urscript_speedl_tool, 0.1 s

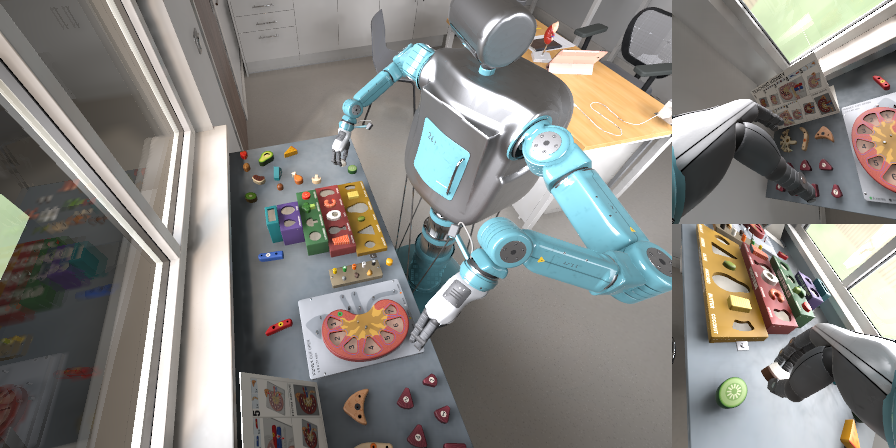R -13 958 1085, 0 100 0, -60 0 -80, 20, tips 16 28 124, 23 63 125, 6 61 125. L 176 658 253, 0 100 0, 74 0 68, 96, tips 15 12 123, 21 -106 124, 4 -106 125. Base. Camera 1032, -3 79 61, 100 4 0

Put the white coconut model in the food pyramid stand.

speedl(in_tool([0.106, 0.105, -0.002, -0.03, -0.02, -1.18]), a=5) # right
rq_move(242) # right
set_thumb([0.000, 0.000, 0.000]) # right
set_index([0.000, 0.000, 0.000]) # right
set_middle([0.000, 0.000, 0.000]) # right
speedl(in_tool([0.000, 0.000, 0.000, 0.00, 0.00, 0.00]), a=5) # left
rq_move(0) # left
set_thumb([0.000, 0.000, 0.000]) # left
set_index([0.000, 0.000, 0.000]) # left
set_middle([0.000, 0.000, 0.000]) # left
set_base([0.000, 0.000, 0.00])
